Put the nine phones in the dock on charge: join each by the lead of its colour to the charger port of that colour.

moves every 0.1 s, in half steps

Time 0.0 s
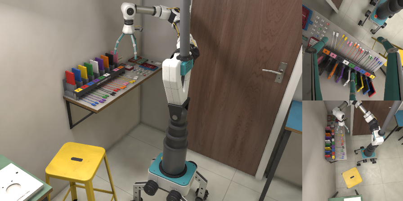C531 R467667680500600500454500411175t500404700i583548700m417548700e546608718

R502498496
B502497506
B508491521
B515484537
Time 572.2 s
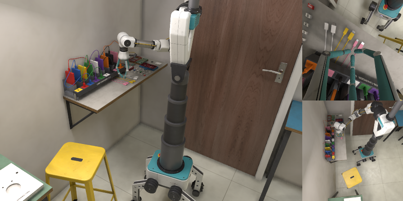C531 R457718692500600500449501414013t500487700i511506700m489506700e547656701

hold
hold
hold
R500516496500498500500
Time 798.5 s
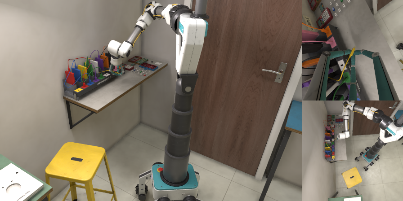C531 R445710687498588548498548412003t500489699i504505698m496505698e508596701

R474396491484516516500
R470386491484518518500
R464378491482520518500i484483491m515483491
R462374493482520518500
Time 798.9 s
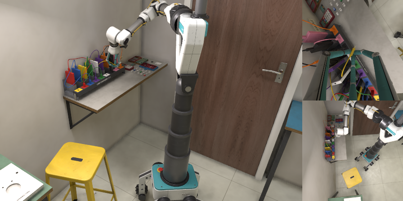C531 R439690685493592539483537409003t500489699i504505698m496505698e516591704

R460374491482520516500
R460374491482520516500
R458378491484518514500
R460382491484516512500
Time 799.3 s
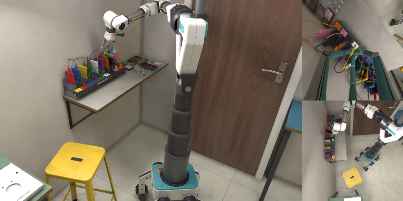C531 R432670683488595530470525408003t500489699i504504698m496504698e520587706

R462390491486514510500t500521492i485483491m514483492
R464396491488514510500
R466402489490512508500
R466404489492510508500
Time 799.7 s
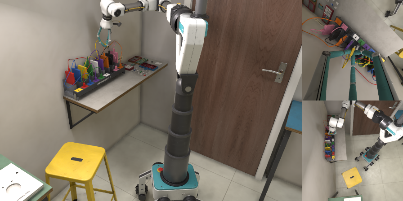C531 R425652682485596523461516409003t500489699i504504698m496504698e519585705

R466404489492508508500
R468404489494508506500
R468406489492508506500t500522491i486483491m513483492
R466406489492508506500
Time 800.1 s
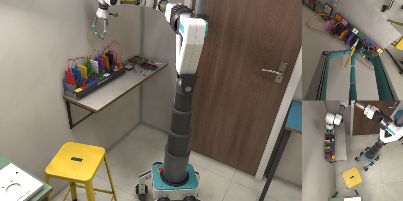C531 R419636680482596520456510411003t500489699i505504698m495504698e514583704

R466406489492508506500
R466404489494508506500e468466485
R466406487494508506500
R468408489494508506500i487482492m512483492
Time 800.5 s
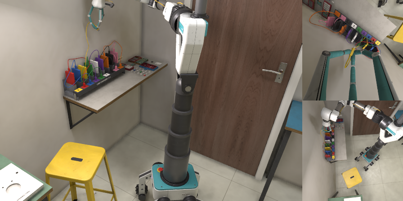C531 R412621679480597516452504412003t500489699i505504698m495504698e508578701

R474420489494508504500
R478436491496506504500
R488458494
hold
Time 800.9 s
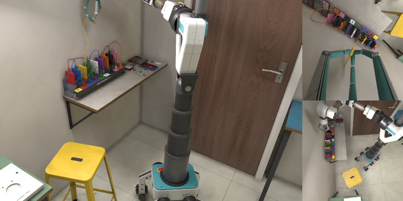C531 R408610677478597514449501414003t500488699i505504698m495504698e502575699

hold
Ri488483492m511483493
hold
hold
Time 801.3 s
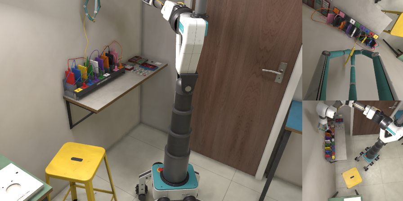C531 R407609677478597514449501414003t500488699i505504698m495504698e502574699

hold
hold
hold
hold
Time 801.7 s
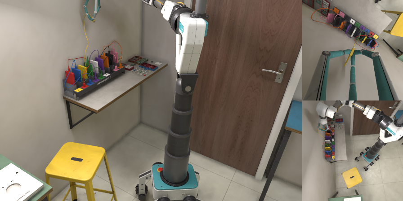C531 R407609677478597514449501414003t500488699i505504698m495504698e502574699

Rt500523491i489482493m510483493
hold
R502496496
R494484488
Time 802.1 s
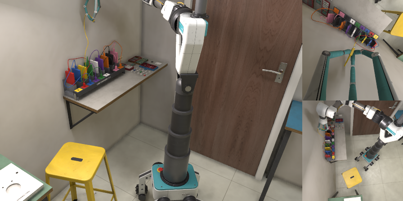C531 R407609677478597514449501414003t500488699i505504699m495504698e502574699

R487470478
R479454467
R475446461t500524490m509482493e465470475
R477440461e465468473
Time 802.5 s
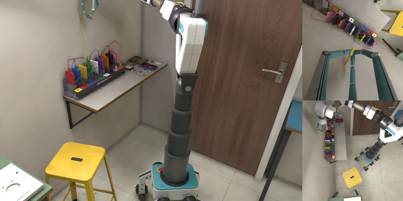C531 R405605674478597514449501414003t500488699i505504699m495504698e497571695

R481436468
R485434474
R489436478
R494436484
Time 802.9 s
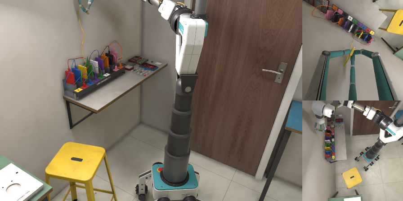C531 R401595669478597514449501414003t500488699i504504699m495503698e491566691

R498436488e486468482
R500434490e490460482
R500434492e496452482
R500434492e500450482
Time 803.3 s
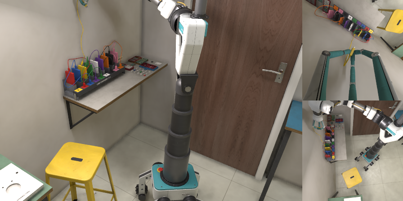C531 R399583667478597514449501414003t500488699i504504699m495503698e489559687

R500434492e502448480
R502434492e502448480
R504434492e505448478
R504428492e507442474
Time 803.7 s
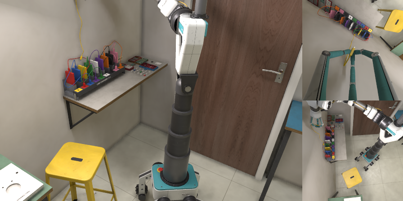C531 R399572666478597514449501414003t500488699i504504699m495503698e489550683

R506422492e511434470
R508414492e513428464
R510414492e515426460
R510420494e515434460
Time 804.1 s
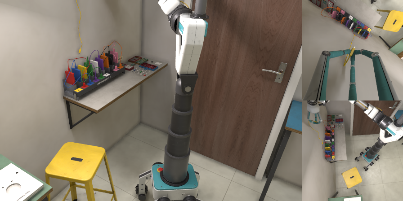C531 R400559666478597514449501414003t500488699i504504699m495503698e491537677

R508432494e513444464
R506454496e509464476
hold
R504490498
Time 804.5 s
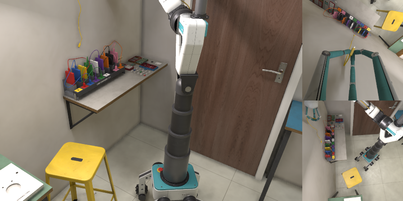C531 R400551665478597514449501414003t500488699i504504699m495503698e493529672

hold
hold
hold
hold
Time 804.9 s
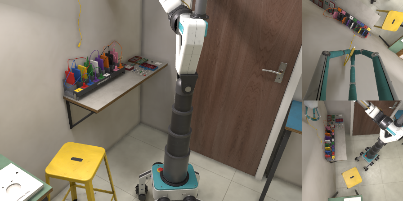C531 R400551665478597514449501414003t500488699i504504699m495503698e493529672

hold
hold
R506498496
hold
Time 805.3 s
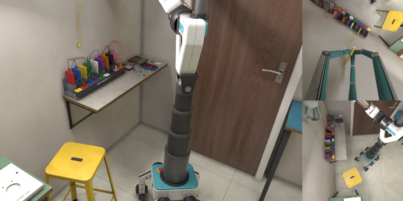C531 R400551665478597514449501414003t500488699i504504699m495503698e493529672

hold
hold
hold
R514496482500508498500t501526489i488482492m510482493e506492496
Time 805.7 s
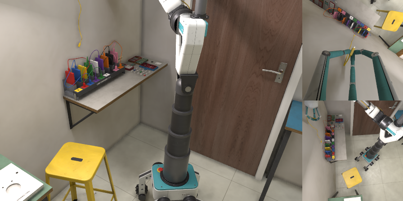C531 R401551665478597514448501414003t500488699i504504699m495503698e493529672

R529498467502516498500t501527488i487481491m511481492e514480494
R547498443504526496500e518474490
R562498425506534492500e516474486
R570500416508540490500e510472480
